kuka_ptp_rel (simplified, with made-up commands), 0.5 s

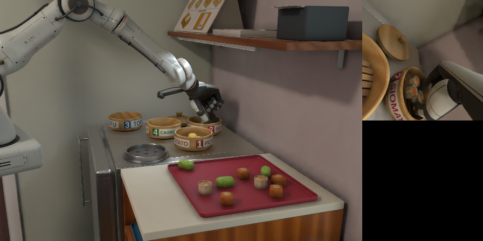R joints 11 45 83 76 18 -131, 863 -102 46, 35 -28 -89, 81 58 13, 22, tips 21 36 177, 22 97 179, 9 61 101, -14 57 90, -31 57 80. Torso joints 536. Base. Camera -117 -1175 440, 59 77 -26, 79 -61 0

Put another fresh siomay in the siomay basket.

PTP_REL {A1 3.98, A2 -5.24, A3 2.91, A4 -7.94, A5 3.74, A6 4.09}
GRIP(26.5)
SET_thumb({thumb_x 0.0, thumb_y -2.8, thumb_z 0.0})
SET_index({index_x -0.9, index_y 3.3, index_z -0.9})
SET_middle({middle_x 0.3, middle_y -0.8, middle_z 1.6})
SET_ring({ring_x 0.1, ring_y -0.2, ring_z 3.1})
SET_little({little_x -0.1, little_y 0.0, little_z 1.3})
